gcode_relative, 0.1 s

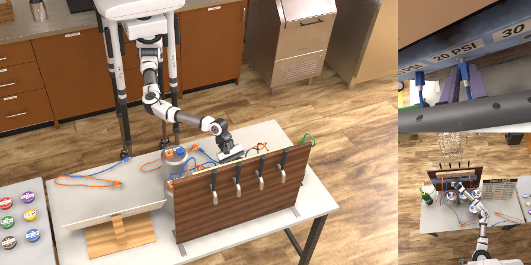R 1033 153 1012, 67 18 -72, -1 -97 -25, 17. Base. Camera 2066 -445 2450, -66 26 -71, 36 93 1

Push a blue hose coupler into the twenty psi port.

G91 G1 X2.9 Y-0.2 Z-1.1 A-0.1 B-0.5 C0.0 S0.5
